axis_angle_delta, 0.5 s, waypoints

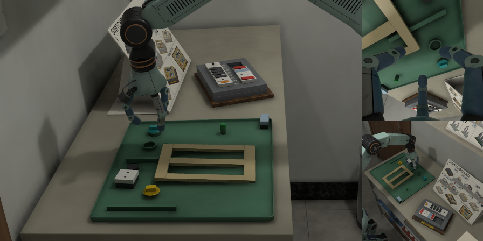R 583 4 110, -2 -14 -99, 56 -82 10, 65, tips 0 -41 147, 35 20 146, -35 21 147. Base. Camera 293 1327 770, 15 -88 -45, -99 -12 -9

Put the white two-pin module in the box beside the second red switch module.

position: 4.8 11.3 -2.8; rotation: -0.07 0.17 0.98 18.7; gripper: 6.6; index: 0.0 0.0 0.0; middle: 0.0 0.0 0.0
base: 0.0 0.0 0.0
